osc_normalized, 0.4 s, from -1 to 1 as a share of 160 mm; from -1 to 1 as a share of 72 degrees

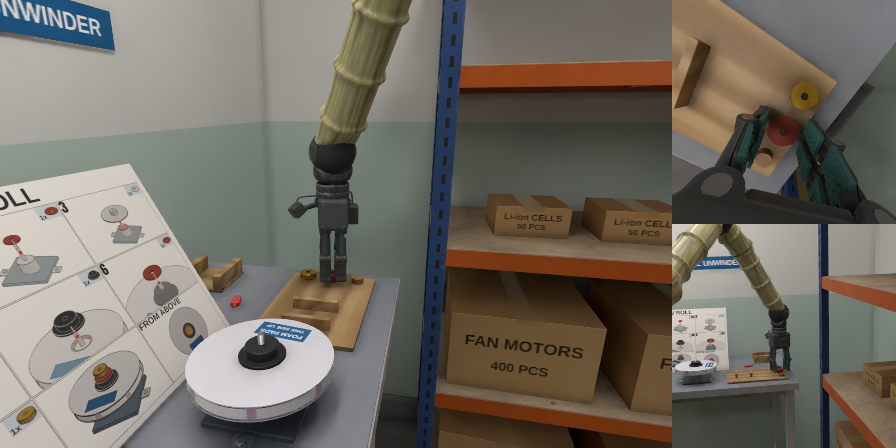R 805 -312 35, 0 1 -100, 73 -69 -1, 46. Base. Camera 275 220 347, 67 -69 -28, -72 -70 0

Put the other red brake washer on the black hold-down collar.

[0.002, 0.002, 0.020, 0.000, 0.000, 0.000, 0.48, 0.000, 0.000, 0.000]
